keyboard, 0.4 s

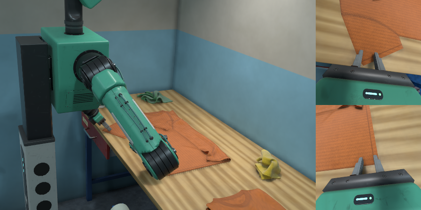R 93 876 1415, 60 74 30, 46 -2 -89, 32. L -224 874 1806, 57 77 29, 45 0 -89, 34. Base. Camera 1696, 2 37 93, 100 -6 0

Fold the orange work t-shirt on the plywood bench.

R> a1 f5 s1 z3 L> a2 f6
